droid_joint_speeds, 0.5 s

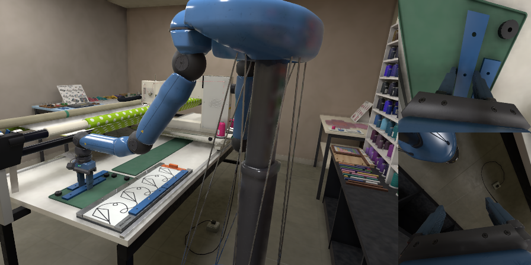R joints 70 -7 117 0 -111 31, 184 -501 930, 0 0 -100, 98 -18 0, 94. L joints 14 27 62 0 -89 -88, 582 340 871, 0 0 -100, 96 28 0, 40. Torso joints 777. Base. Camera -458 856 1422, 58 -77 -25, -79 -61 5

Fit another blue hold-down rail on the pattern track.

[0.00, 0.00, 0.00, 0.00, 0.00, 0.00, 0.00, 0.00, -0.01, 0.09, 0.00, -0.08, 0.00, 0.71, 0.000, 0.000, 0.000, 0.000]
